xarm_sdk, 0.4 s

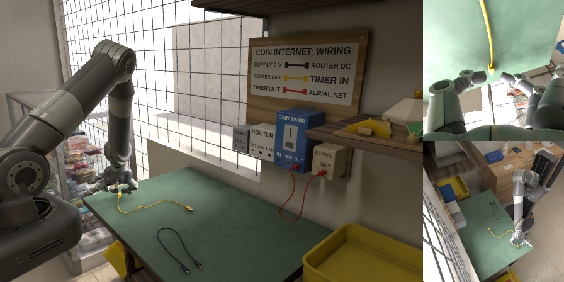R 565 337 808, 26 45 -85, -70 70 16, 26, tips 0 -26 158, 30 125 157, 0 24 160, -30 125 156. Camera -170 -693 1384, 79 55 -27, 58 -82 0
arm.set_servo_cartesian([564.7, 337.0, 808.4, 169.6, 29.8, -140.4])
arm.set_gripper_position(147)
arm.move_thumb(0.0, -25.9, 157.7)
arm.move_index(30.3, 124.8, 156.9)
arm.move_middle(0.0, 23.7, 160.3)
arm.move_ring(-30.3, 125.2, 156.4)

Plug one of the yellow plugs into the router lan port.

arm.set_servo_cartesian([565.0, 337.0, 792.5, 169.6, 29.8, -140.3])
arm.set_gripper_position(149)
arm.move_thumb(0.0, -26.3, 158.5)
arm.move_index(30.3, 125.3, 156.6)
arm.move_middle(0.0, 24.2, 159.9)
arm.move_ring(-30.3, 125.8, 156.2)
